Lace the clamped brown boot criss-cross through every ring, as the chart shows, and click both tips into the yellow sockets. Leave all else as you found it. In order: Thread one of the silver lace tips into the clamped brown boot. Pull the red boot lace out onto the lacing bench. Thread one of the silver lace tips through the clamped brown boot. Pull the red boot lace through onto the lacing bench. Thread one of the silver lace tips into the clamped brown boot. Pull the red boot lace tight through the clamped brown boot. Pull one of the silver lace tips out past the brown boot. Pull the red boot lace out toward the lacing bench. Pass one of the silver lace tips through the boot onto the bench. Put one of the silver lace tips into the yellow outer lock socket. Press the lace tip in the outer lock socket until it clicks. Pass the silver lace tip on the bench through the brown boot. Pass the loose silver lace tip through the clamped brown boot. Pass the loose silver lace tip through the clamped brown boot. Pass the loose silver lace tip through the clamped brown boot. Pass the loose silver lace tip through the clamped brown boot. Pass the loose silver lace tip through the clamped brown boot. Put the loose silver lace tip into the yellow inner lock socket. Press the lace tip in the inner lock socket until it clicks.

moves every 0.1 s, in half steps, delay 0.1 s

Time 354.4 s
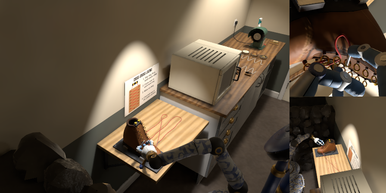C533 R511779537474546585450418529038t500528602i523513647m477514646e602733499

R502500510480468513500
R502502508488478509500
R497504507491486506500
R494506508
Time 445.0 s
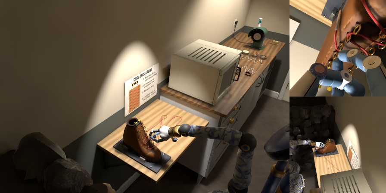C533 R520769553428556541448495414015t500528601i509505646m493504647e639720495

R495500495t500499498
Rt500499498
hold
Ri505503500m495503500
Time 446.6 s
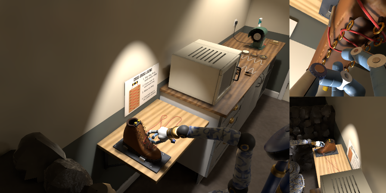C533 R519769551428556541448495415023t500527599i514508646m487508646e638721495

R484506493518496488500t500501502
R480508492523496484500t500501502
R482506492520496487500t500501502
R486504495514496491500t500500502
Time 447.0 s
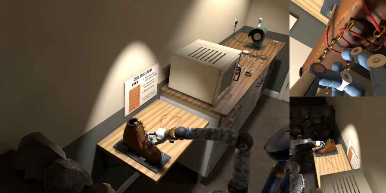C533 R516770550431556545450509414023t500528600i514508646m487508646e635721497

hold
R498500499503500497500t500500501
hold
hold
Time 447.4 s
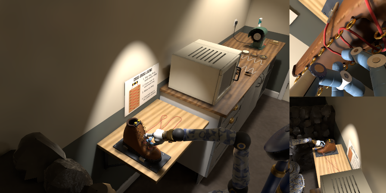C533 R514771549433556548453517414023t500528602i514508646m487508646e634721498

Rt500500499
R500500500
R498506500506502499500t500499500
R495508503511504495500t500500501
R493508504511504495500
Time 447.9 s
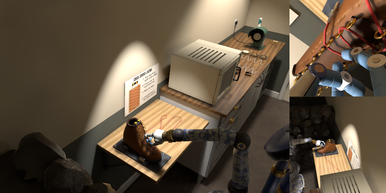C533 R514771549433556549452519414024t500528602i514508646m487508646e633721498

R493506504508502498500
R495506503
R497504503502500500500
Rt500500499
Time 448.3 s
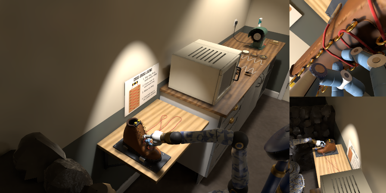C533 R513773550435554554451525416024t500528603i514508646m487507646e631722500

Rm500501500
Rm500502501
Rm500503501
Rt500500501
Rm500504501
R499500502m500504500
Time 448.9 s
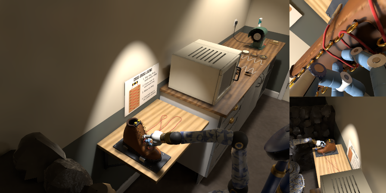C533 R513773550435554554451525416024t500528602i514508646m487507647e631722500

hold
R501500504t500500499
R501500504m499502500
Rm499501500
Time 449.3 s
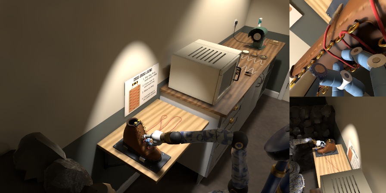C533 R513773551435554554451525416024t500529602i514508646m487509647e631722500

Rm499498500
Rm499496500
Rm499496500
Rt500500501m501499500
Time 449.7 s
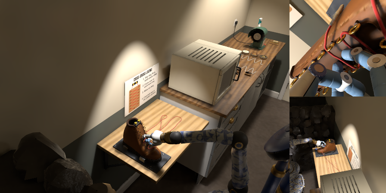C533 R513773551435554554451525416024t500529602i514508646m486507647e631722500

hold
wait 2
R499500502m500501500
R499502502
hold
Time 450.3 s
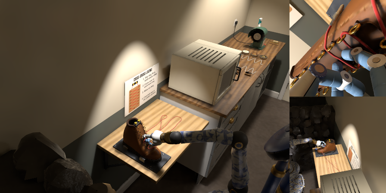C533 R513773551435554554451525416024t500529603i514508646m487507646e630722500

Rm499501501
hold
hold
Rm499502501
R498500500502500501500m499502502
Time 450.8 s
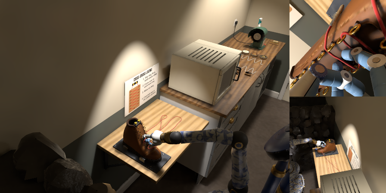C533 R513773551435554554451525416024t500529603i514508646m487507646e631722500

R500500500503500503500
R500502500503500505500m498503502
Rm497503502
Rm497502501
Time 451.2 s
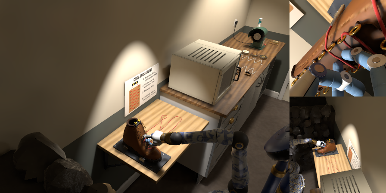C533 R513773551434552555451525417024t500529603i514508646m487508647e631722499

Rm496502500
Rt500500499
R498500500m496502500
Ri495497500m505497500
hold
Rt500500501i495497500
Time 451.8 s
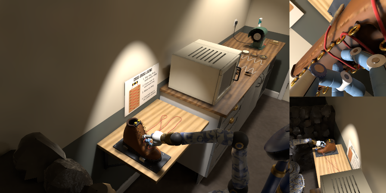C533 R513773551434551555451525417023t500529602i512507647m487508647e631722499

Ri496498500
hold
hold
hold
Rt500500499i498499499m501499500
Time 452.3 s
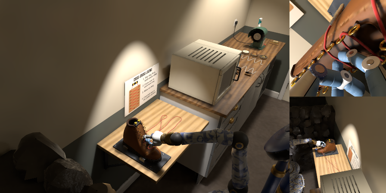C533 R513773551434551555451525417017t500529603i508505647m490505647e631722499

Rt500499498i497498499
Ri498499499
Rt500499498i499499500
Rt500499498i499500500
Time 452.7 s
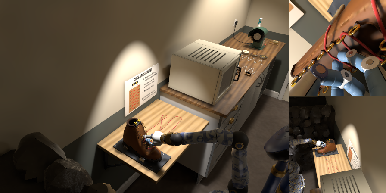C533 R513773551434551555451525417016t500528601i507504647m490505647e631722499

hold
hold
Rt500501501i496498497m507496498
Rm508497498
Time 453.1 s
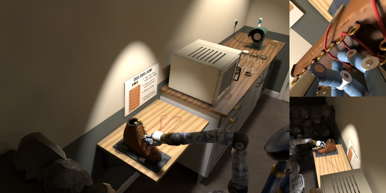C533 R513773551434551555451525417015t500527599i508504647m490505647e631722499

Rt500501502m509497497
Ri497500498m510497495
Rt500499498m510497494
Rt500499498i496500499m509498495
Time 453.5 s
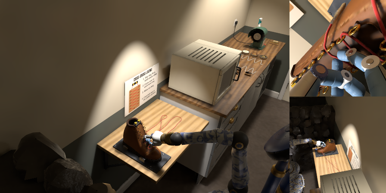C533 R513773551434551555451525417014t500528601i509503647m494503647e631722499

Rt500499498m503499498
Rm501500499
Ri495501499m501500499
Ri495501498
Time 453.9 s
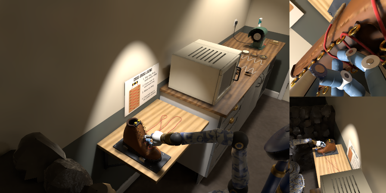C533 R513773551434551555451525417013t500527599i509503647m493503646e631722499

Rt500501501i496500499m503500498
Rt500501502i497500499m505499497
Rt500501502m504499498
Rm503499499
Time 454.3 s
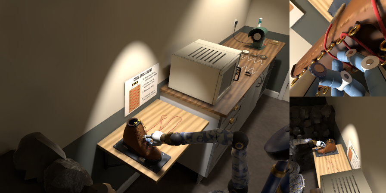C533 R513773551434551555451525417014t500528600i508503647m492504646e631722499

R502498500t500499498
R503496497
R505496497
R505496497
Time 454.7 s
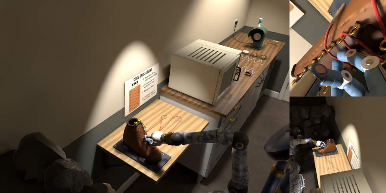C533 R513773551434551555451525417014t500527599i508503647m492504647e631722499

hold
Rt500500501
Rt500501501
Rt500501502
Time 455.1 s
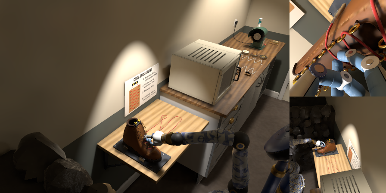C533 R514772550434551555451525417014t500527599i508503647m492504647e632722498

Rt500501502
hold
Rt500499499
Rt500499498
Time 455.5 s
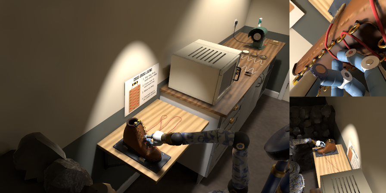C533 R514772550434551555451525417014t500528601i508503647m492504647e632722498

Rt500499498
hold
hold
hold
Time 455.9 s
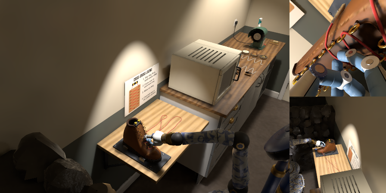C533 R514772550434551555451525417014t500527599i508503647m492504647e632722498

Rt500501501
hold
Rt500501502
hold
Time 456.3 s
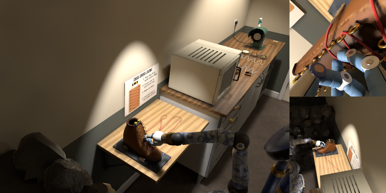C533 R514772550434551555451525417014t500528600i508503647m492504647e632722498

Rt500499499
Rt500499498
hold
hold
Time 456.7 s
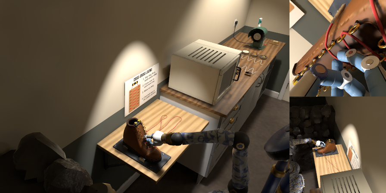C533 R514772550434551555451525417014t500527599i508503647m492504647e632722498

hold
hold
Rt500500501
Rt500501502
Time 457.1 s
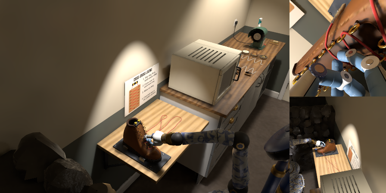C533 R514772550434551555451525417014t500527599i508503647m492504647e632722498

hold
R502498500500502500500
R504496499500504500500t500499499
R508494498500508498500t500499498
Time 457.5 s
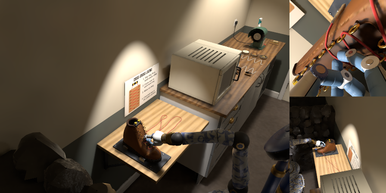C533 R514772550434551555450525417014t500528601i508503647m492504647e632722498

R512490499500510498500
R513488501500512498500
R513488501502514500500
R513492501501514498500
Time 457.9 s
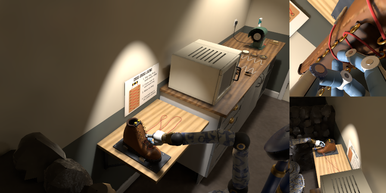C533 R516770550438552559445526420014t500527599i508503647m492504647e632722498

R513494503503512497500t500500501
R512494507505512497500t500501502
R511494510508514498500t500501502
R511494510510514498500
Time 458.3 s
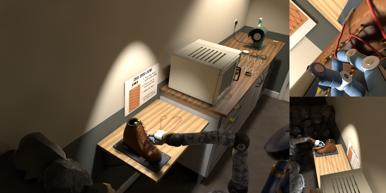C533 R519769551445552566439529426014t500527600i508503647m492504647e632722497

R511496510510514498500t500500499
R512496509510512498500t500499498
R510496508508510498500t500499498
R508496506508508498500
